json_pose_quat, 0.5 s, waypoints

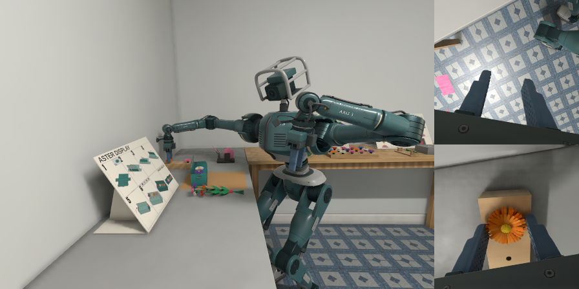R 439 -598 55, 0 0 -100, -56 -83 0, 48. L 351 315 202, 2 -15 -99, -98 -21 1, 40. Base. Camera 950 745 416, -55 -82 -19, -83 56 -4
{"right": {"position": [0.439, -0.598, 0.055], "rotation": [0.002, 0.957, -0.290, 0.002], "gripper": 0.048}, "left": {"position": [0.351, 0.315, 0.202], "rotation": [0.052, 0.777, -0.625, 0.054], "gripper": 0.040}, "base": [0.000, 0.000, 0.000]}

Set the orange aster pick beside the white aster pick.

{"right": {"position": [0.438, -0.596, 0.124], "gripper": 0.045}}
